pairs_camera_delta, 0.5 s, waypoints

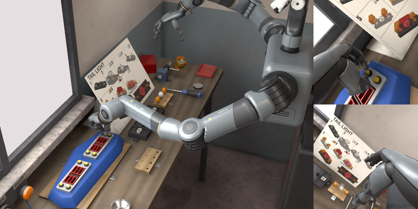R 54 -303 1907, -1 83 56, -96 -16 23, 96, tips 17 -13 122, 29 106 123, 6 107 125, -18 107 121. L -233 118 1804, -4 79 61, 65 48 -58, 0, tips 16 -33 107, 25 -55 109, 6 -45 64, -14 -43 56. Base. Camera 1181, 1 -83 -56

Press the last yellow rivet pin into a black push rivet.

R: position x=-3 y=+1 z=+1 rotation rx=+0.0 ry=+0.1 rz=-0.1 thumb thumb_x=+0 thumb_y=+0 thumb_z=+0 | L: position x=+0 y=+12 z=+7 rotation rx=-0.9 ry=+0.0 rz=+0.0 thumb thumb_x=+2 thumb_y=-12 thumb_z=-5 index index_x=-1 index_y=+11 index_z=-6 middle middle_x=+0 middle_y=+0 middle_z=+0 ring ring_x=+0 ring_y=+1 ring_z=+0 | base forward=+0 left=+0 turn_left=+0.0
